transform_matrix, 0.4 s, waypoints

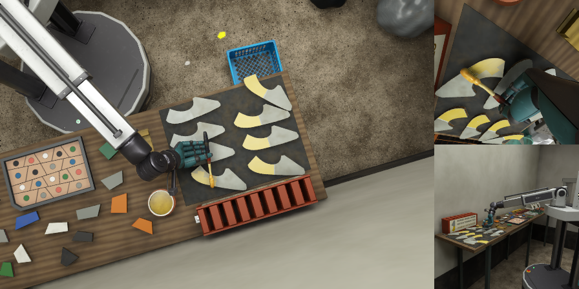R 740 -121 849, 74 59 -33, -39 -2 -92, 5, tips 15 36 122, 22 57 122, 4 55 123, -12 55 120, -27 53 107. Base. Camera 810 -177 2144, -4 8 -100, 90 44 0
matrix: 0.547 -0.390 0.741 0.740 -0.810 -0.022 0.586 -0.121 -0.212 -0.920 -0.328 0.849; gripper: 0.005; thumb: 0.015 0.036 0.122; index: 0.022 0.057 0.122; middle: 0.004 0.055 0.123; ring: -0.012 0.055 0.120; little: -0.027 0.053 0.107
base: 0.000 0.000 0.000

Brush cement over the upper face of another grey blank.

matrix: 0.546 -0.388 0.742 0.684 -0.810 -0.020 0.586 -0.156 -0.213 -0.921 -0.326 0.850; gripper: 0.000; thumb: 0.017 0.054 0.115; index: 0.021 0.050 0.120; middle: 0.005 0.050 0.121; ring: -0.012 0.052 0.118; little: -0.028 0.054 0.107
